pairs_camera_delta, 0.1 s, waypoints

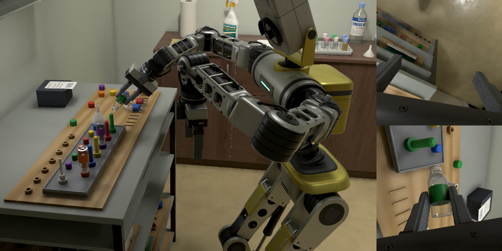R -230 -98 1563, -71 62 34, -70 -60 -39, 30. L 12 46 1134, -1 90 45, 18 44 -88, 110. Base. Camera 1607, 1 -90 -45

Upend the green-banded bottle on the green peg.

R: position x=-9 y=-6 z=-33 rotation rx=+22.9 ry=-21.6 rz=-11.6 grip=-3 | L: position x=+0 y=+0 z=+0
